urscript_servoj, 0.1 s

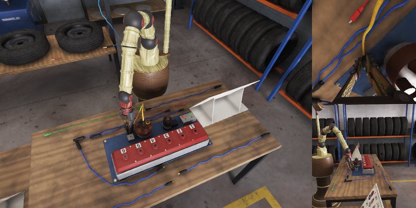R joints 40 25 35 88 12 20 -3, 525 -382 23, 20 -8 -98, 73 68 10, 14. Torso joints 218. Base. Camera 1201 -531 1059, -59 30 -75, 44 90 1
servoj([0.6898, 0.4290, 0.6125, 1.5386, 0.2021, 0.3537, -0.0459])
rq_move(228)
set_torso([0.218])
set_base([0.000, 0.000, 0.0000])

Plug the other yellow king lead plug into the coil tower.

servoj([0.6892, 0.4168, 0.6087, 1.5477, 0.2000, 0.3634, -0.0335])
rq_move(254)
set_base([0.000, 0.000, -0.0001])
